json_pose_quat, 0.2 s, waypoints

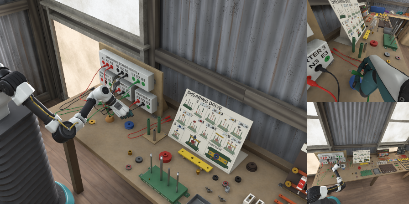R 428 -554 93, 48 -7 -87, -28 -96 -8, 2, tips 18 35 106, 19 58 108, 7 45 63, -10 43 56, -22 42 51. Base. Camera -831 -1340 1271, 72 36 -59, 44 -90 0
{"arm": {"position": [0.428, -0.554, 0.093], "rotation": [0.004, -0.956, 0.147, -0.252], "gripper": 0.002, "thumb": [0.018, 0.035, 0.106], "index": [0.019, 0.058, 0.108], "middle": [0.007, 0.045, 0.063], "ring": [-0.010, 0.043, 0.056], "little": [-0.022, 0.042, 0.051]}, "base": [0.000, 0.000, 0.000]}

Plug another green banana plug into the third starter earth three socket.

{"arm": {"position": [0.462, -0.578, 0.081], "rotation": [0.056, -0.949, 0.160, -0.267], "gripper": 0.000, "thumb": [0.019, 0.042, 0.103], "index": [0.020, 0.051, 0.104], "middle": [0.007, 0.044, 0.063], "ring": [-0.010, 0.044, 0.056], "little": [-0.021, 0.042, 0.051]}}
